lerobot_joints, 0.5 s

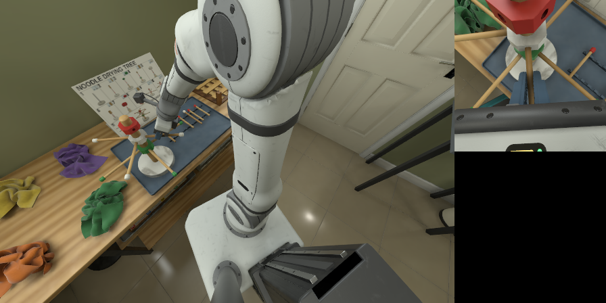R joints -11 2 131 46 37 89, 451 174 211, 21 49 -85, 92 -40 0, 9. Torso joints 505. Base. Camera -15 117 673, 48 -26 -84, -47 -88 0
{"j1.pos": -10.8, "j2.pos": 2.0, "j3.pos": 130.8, "j4.pos": 46.5, "j5.pos": 37.2, "j6.pos": 89.0, "grip.pos": 8, "t1.pos": 505.0, "forward.pos": 0.0, "left.pos": 0.0, "turn_left.pos": 0.0}

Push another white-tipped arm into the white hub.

{"j1.pos": -11.0, "j2.pos": 2.2, "j3.pos": 130.6, "j4.pos": 46.4, "j5.pos": 37.1, "j6.pos": 89.2, "grip.pos": 15, "t1.pos": 505.0, "forward.pos": 0.1, "left.pos": 0.0, "turn_left.pos": 0.0}
